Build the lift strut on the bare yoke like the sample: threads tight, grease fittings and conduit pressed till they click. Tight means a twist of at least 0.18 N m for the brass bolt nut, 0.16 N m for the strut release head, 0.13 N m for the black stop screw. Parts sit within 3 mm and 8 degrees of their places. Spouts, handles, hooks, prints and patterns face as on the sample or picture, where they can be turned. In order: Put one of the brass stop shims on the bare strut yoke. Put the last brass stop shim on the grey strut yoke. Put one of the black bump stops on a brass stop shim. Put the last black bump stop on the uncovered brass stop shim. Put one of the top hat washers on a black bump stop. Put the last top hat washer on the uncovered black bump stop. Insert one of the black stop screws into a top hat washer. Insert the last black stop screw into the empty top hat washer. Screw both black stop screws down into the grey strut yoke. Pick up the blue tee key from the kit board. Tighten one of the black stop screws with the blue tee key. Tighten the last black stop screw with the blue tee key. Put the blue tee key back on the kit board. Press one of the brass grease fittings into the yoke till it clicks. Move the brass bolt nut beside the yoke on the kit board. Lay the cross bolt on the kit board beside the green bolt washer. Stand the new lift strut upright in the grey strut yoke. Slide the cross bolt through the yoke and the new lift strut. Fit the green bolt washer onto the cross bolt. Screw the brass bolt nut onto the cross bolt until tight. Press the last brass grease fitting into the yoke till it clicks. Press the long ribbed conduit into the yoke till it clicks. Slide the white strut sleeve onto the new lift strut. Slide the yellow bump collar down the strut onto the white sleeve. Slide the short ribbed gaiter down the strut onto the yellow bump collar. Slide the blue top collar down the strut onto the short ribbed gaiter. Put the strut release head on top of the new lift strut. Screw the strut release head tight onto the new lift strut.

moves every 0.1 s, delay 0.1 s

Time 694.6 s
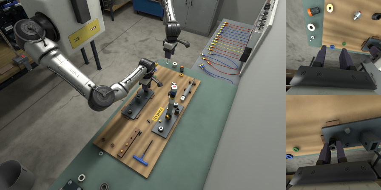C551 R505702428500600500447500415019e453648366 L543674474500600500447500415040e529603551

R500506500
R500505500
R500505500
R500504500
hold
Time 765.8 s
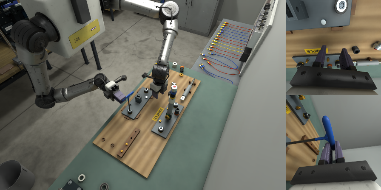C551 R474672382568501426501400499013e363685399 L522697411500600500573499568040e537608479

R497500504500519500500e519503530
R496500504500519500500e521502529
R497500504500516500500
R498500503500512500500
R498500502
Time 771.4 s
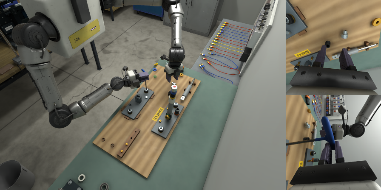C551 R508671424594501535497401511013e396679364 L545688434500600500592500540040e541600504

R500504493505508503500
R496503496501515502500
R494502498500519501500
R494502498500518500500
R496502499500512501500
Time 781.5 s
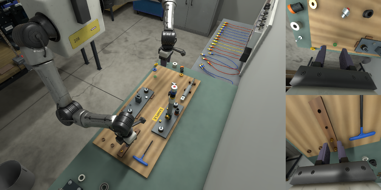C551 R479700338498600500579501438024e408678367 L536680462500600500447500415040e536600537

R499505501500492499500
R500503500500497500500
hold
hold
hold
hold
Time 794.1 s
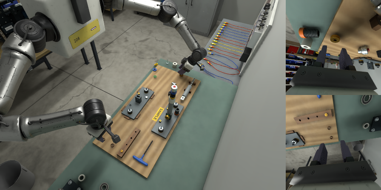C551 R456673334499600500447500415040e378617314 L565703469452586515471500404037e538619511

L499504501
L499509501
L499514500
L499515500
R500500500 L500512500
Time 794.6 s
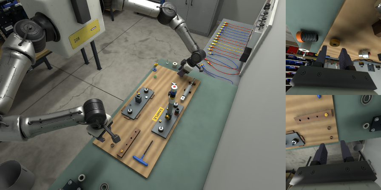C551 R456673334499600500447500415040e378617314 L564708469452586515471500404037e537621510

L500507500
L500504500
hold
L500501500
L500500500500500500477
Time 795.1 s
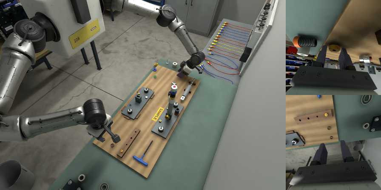C551 R456673334499600500447500415040e378617314 L564711469452586515471500404037e536624508

L500500500
hold
hold
hold
hold
hold
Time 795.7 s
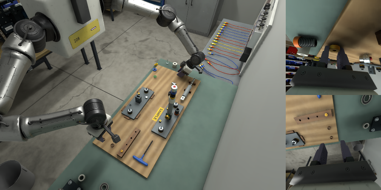C551 R456673334499600500447500415040e378617314 L564711469452586515471500404025e536624508

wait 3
L500493500500499500500
L499483499500498500500
L496468496500496499500e507475516
L491458490500495499500e506469520
L481459481500494499500e505473516
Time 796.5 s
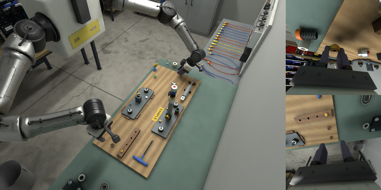C551 R456673334499600500447500415040e378617314 L563703468452587513474500403025e538619512

L471469472500493500500e502480510
L463482466500492500500e502489501
L460491463499492500500e502495494
L460497462499492500500e501499490
L460499462500493500500e501501484
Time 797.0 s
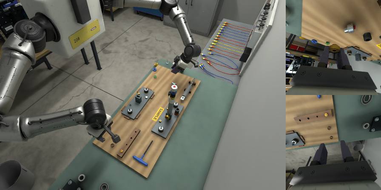C551 R456673334499600500447500415040e378617314 L547689453452588507487500401025e540609516

L459500462500493500500e501502481
L459500462500492500500e501502478
L460499462499492500500
L461499462499493500500
L461499462500493500500
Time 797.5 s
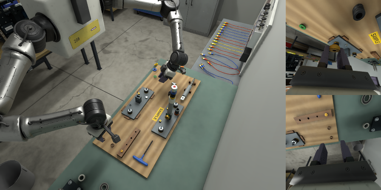C551 R456673334499600500447500415040e378617314 L525689433452588500502500400025e540610505

L460499462500492500500
L460499462499492500500e496501469
L460499462499493500500e494501465
L460499462500493500500e492502463
L460500463500492500500e490504463
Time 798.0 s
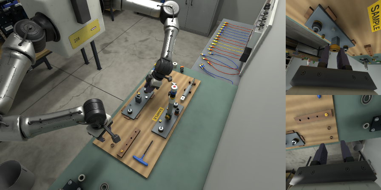C551 R456673334499600500447500415040e378617314 L504688412453588493515500401025e538612488

L460500463499492500500e488504462
L460499463499493501500e486503462
L460499462499493501500
L460500462499492500500
L460503463500492501500
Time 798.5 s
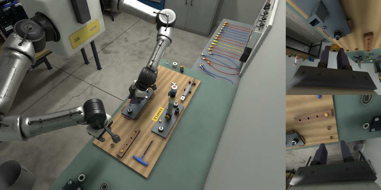C551 R456673334499600500447500415040e378617314 L482688391454588486529500404025e531614467

L461507464500493501500e475507462
L466519467499493501500e473513466
L472531473499493501500
L482538483500493501500
L491539492500494500500
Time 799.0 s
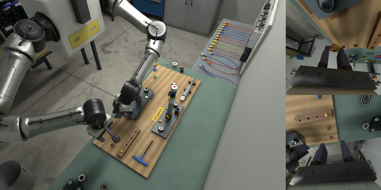C551 R456673334499600500447500415040e378617314 L462696373455587479542500409025e517621448

L498529497499496500500
L500518500
L502510500
L501506500
hold
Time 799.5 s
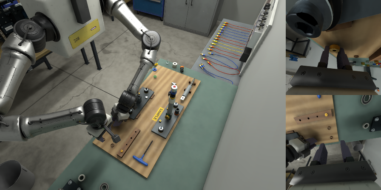C551 R456673334499600500447500415040e378617314 L460710370456586476547500412025e511631447

hold
hold
L500500500500500500510
L500500500500500500508
hold
hold
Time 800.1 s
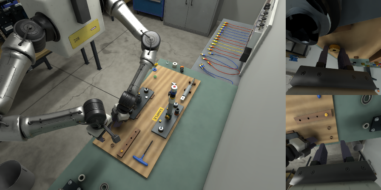C551 R456673334499600500447500415040e378617314 L460710370456586476547500412034e511632447

L500497501
L501491501500500499500
L504481504500501497500e510478498
L509469512499502493500
L516467523499503491500
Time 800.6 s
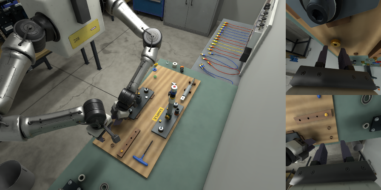C551 R456673334499600500447500415040e378617314 L461704372458588476546498411033e513627446

L523476536499504489500
L527486544499505488485e525464521
L528492547500505489500e525477530
L529496547500504489500e525498541
L530498548500504488500e524513551
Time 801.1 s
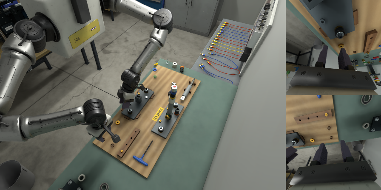C551 R456673334499600500447500415040e378617314 L474694393476594477538487408031e527608456

L530498548501505488500e521512552
L529498547501505489500e517508551
L529498546501505489500e514502548
L530498547501505488500e511504551
L530497548502505488500
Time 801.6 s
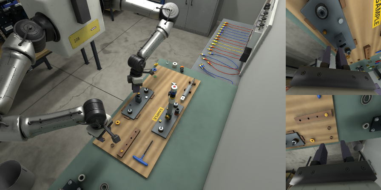C551 R456673334499600500447500415040e378617314 L490693418495598479526481405018e537612484

L529497548502504488500e505499550
L530497546502504488500e502499551
L530498547502505489500e500494552
L530497547503505489500
L530497547503505488500e493495553
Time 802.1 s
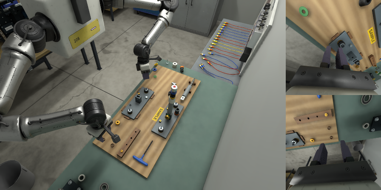C551 R456673334499600500447500415040e378617314 L506691445514597481513480403018e540611512

L529497547503504488500e489497555
L529497548503504489500e485494554
L530496547504504489500e480497556
L530496547504504489500
L528497547504504489500e472497554
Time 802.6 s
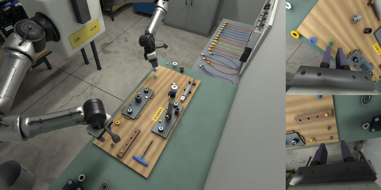C551 R456673334499600500447500415040e378617314 L523689470533593485501484401018e533608542

L529496547504505489500
L530498547505504488500
L530501547505504488500
L526510543505504489500
L522521537505503490500
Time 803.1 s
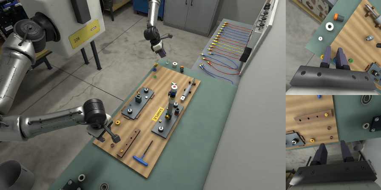C551 R456673334499600500447500415040e378617314 L539689496551585489490494401018e517605568

L516525525504502492500
L508521511502502495500
L502514502501501497500
hold
L500501500
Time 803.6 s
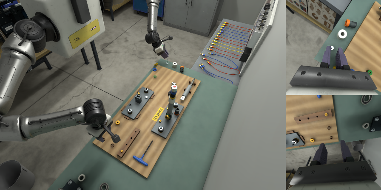C551 R456673334499600500447500415040e378617314 L544699505560579491486500401018e514607570

hold
hold
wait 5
L500501500500503500500
L500503501500506500500
L500507503500511500500
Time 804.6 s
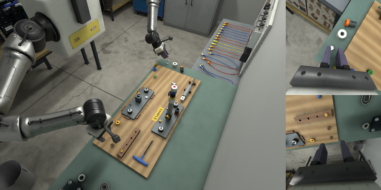C551 R456673334499600500447500415040e378617314 L544699505560580490483500401018e514607570

L501510504500514500500
L501512503500515500500e493503506
L501513501500513500500e495505504
L499514500500508500500
L500514499500504500500
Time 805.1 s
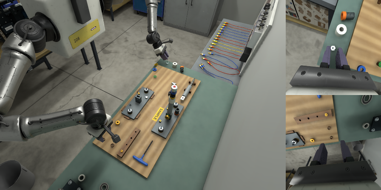C551 R456673334499600500447500415040e378617314 L544705506556580476461500408018e511608573

L500512500
L500508500
L500505500
L500503500
hold
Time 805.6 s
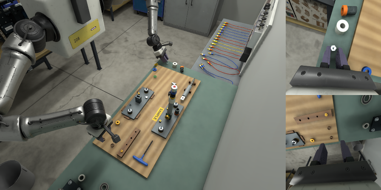C551 R456673334499600500447500415040e378617314 L544710506555580475459500409018e513611570

hold
L500500500500500500482
hold
hold
hold
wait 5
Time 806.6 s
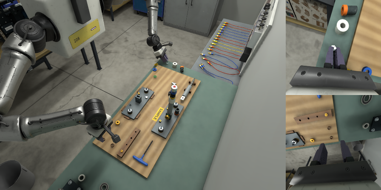C551 R456673334499600500447500415040e378617314 L544710506555580475459500409006e513611570

hold
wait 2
L500496500
L500492500502500500500
L500484499507501501500
L498477495513503503500
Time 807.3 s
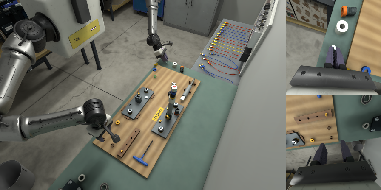C551 R456673334499600500447500415040e378617314 L544709506555580476459501409006e512610571

L494477484520505505500
L490482474526507508500e529498468
L488490465529508510500
L487496462529508512500
L486502462529508514500
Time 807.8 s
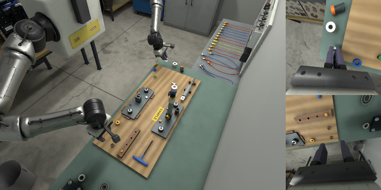C551 R456673334499600500447500415040e378617314 L541699496544590504448529420006e523608560

L486504462528509515500e534505423
L486504461526509517500
L486504461525508519500
L485504462524507520500
L484503462523507521500
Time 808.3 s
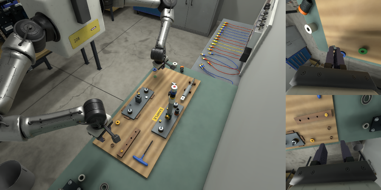C551 R456673334499600500447500415040e378617314 L533700476521587545425544450006e538612520

L484502462522506523500
L485502462520505524500
L485504462518504525500
L486507465516503525500
L489511473513502521500
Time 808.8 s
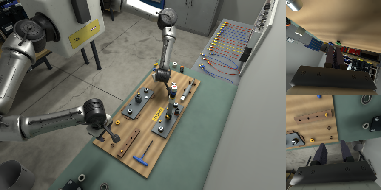C551 R456673334499600500447500415040e378617314 L525702455493566575406521473006e535623486

L493515483510501515500
L497514493505501509500
L500510498502501504500
L502506501
L501504500
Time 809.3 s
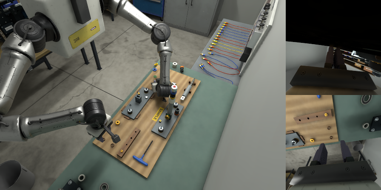C551 R456673334499600500447500415040e378617314 L521708446480550584403500477006e526634471

Le500498497
hold
hold
hold
L500500501500499500510
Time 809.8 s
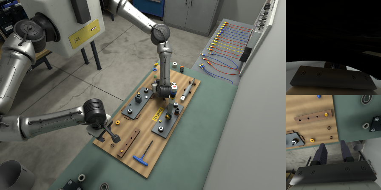C551 R456673334499600500447500415040e378617314 L522709446481550584403500478006e525634470

L500500500500499500508
L500500500500500500500
hold
hold
hold
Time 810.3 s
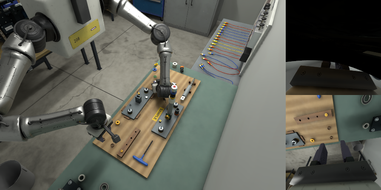C551 R456673334499600500447500415040e378617314 L522709446480550584403500477016e525634470

R500499501500499500500
R501495503500496499500 L500497500
R504491506501490497500 L500492500499499499526
R510493518502481495500 L502483502495498495500
R517498532502472493500 L505475505491496491500
